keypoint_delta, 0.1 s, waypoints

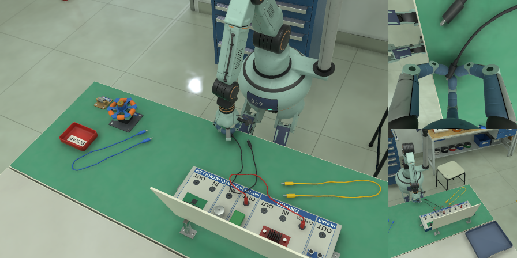R 26 1179 990, 1 100 -1, -87 0 -49, 13, tips 0 -17 132, 11 7 131, -12 7 131. Base. Camera 1191, -7 75 66, 100 9 0

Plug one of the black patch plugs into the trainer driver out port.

R488508506486500494509500507t500504498i500499499m501495498 B500500500
